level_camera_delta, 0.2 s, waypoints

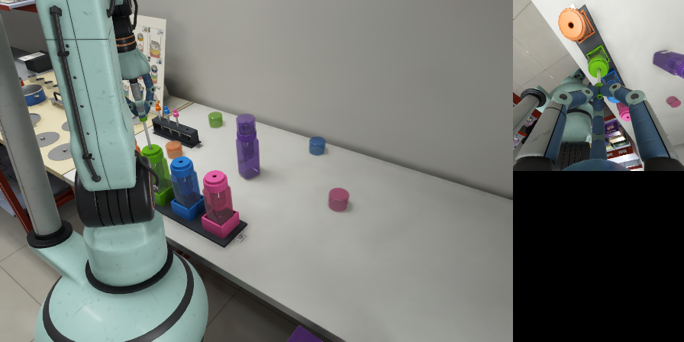R -300 393 803, 2 100 -2, 99 -2 -10, 5, tips 0 -9 146, 10 6 146, -9 5 146. Base. Camera 671, -3 59 81, 100 5 0

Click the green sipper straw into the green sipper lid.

R500549500500500500495t500512494i483493490m516492490 B501500500
